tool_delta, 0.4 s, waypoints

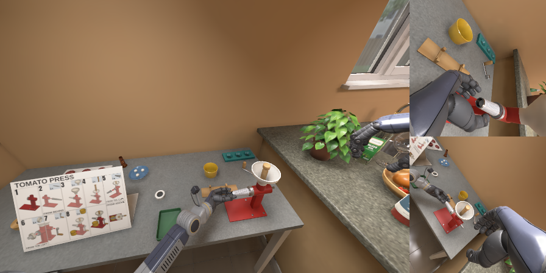R 398 217 241, 0 100 0, -56 0 83, 42, tips 15 18 124, 21 76 125, 4 75 126, -12 76 122, -28 78 109. L 121 571 394, 98 0 21, 18 -51 -84, 47, tips 15 -16 124, 21 -78 125, 4 -78 126, -13 -78 122, -27 -80 109. Base. Camera 723, 0 54 84, 100 0 0

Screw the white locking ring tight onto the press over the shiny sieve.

R501500500500500500499t500500500i500501500m500500500r500499500l500500500 L525459380535464488524t500512500i500488500m500488500r500488499l500489500 B500500500
